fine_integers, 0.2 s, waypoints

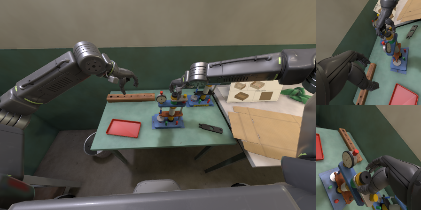R 535 -119 289, 0 0 -100, 91 41 0, 46, tips 13 9 105, 20 68 106, 5 68 106, -8 34 55, -18 32 50. L 508 105 363, 0 0 -100, -76 65 0, 56, tips 13 -5 105, 20 -73 105, 5 -73 105, -8 -33 55, -18 -33 50. Base. Head -3 50. Camera 131 -4 688, 64 -3 -77, -5 -100 0
53451,-11934,28862,17063,26358,6,4632,1310,946,10486,1984,6845,10554,530,6830,10560,-839,3418,5544,-1811,3246,4978,50772,10520,36280,13136,-28537,23,5552,1268,-519,10465,1980,-7324,10530,547,-7337,10517,-795,-3327,5502,-1816,-3263,5043,0,0,0,-524,8742

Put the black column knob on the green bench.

53458,-11942,28850,17067,26355,0,4068,1261,1244,10485,1984,6445,10554,530,6430,10561,-842,3421,5544,-1792,3237,4973,50757,10518,36278,13134,-28538,18,5553,1282,-487,10464,1976,-7306,10530,545,-7303,10526,-797,-3331,5500,-1751,-3263,5030,-3,-5,-2,-513,8744
